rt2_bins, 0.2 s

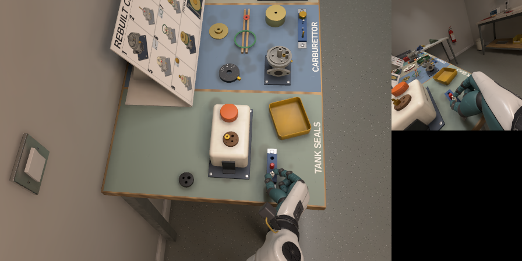R 528 -437 897, 73 -41 -55, -49 -87 1, 0, tips 16 36 124, 16 58 126, 7 44 68, -10 41 60, -22 40 55. Base. Camera 433 -139 1815, 31 -30 -90, -84 -52 -12

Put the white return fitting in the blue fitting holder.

0 129 128 122 128 128 128 255 128 128 128 128 128 128 128 128 128 128 128 128 128 128 128 128 128 128
